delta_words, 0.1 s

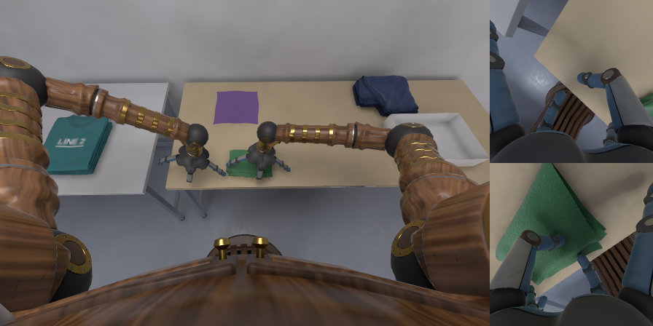R 65 870 425, -7 100 -4, -5 -4 -100, 44, tips 0 -32 179, 146 0 157, 0 32 179, -146 0 157. L -244 814 390, -29 96 1, 5 1 100, 40, tips 0 30 179, 145 0 158, 0 -30 179, -146 0 158. Base. Camera 1704, 0 89 47, 100 0 0

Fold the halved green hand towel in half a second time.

R down 2 near 1 tipnear 1 ccw 1 close 6t500503499i499500501m500496499r500500500 L right 0 tipaway 0t500500500i500500500m500500500r500500500 B500500500
